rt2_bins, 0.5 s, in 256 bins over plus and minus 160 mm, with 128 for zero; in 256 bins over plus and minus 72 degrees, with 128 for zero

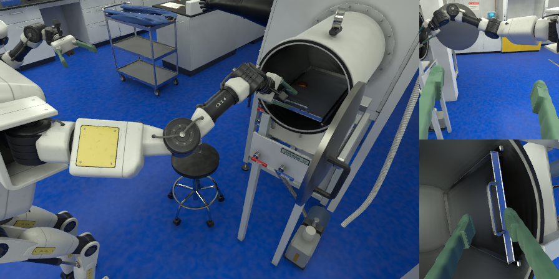R 862 -665 1245, 76 -36 -54, -58 0 -81, 43. L 449 131 1321, -10 -99 -7, -98 11 -19, 124. Camera -61 -966 1788, 61 46 -65, 62 -78 3

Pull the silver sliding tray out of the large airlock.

0 127 128 124 128 127 128 166 127 128 119 128 127 128 0
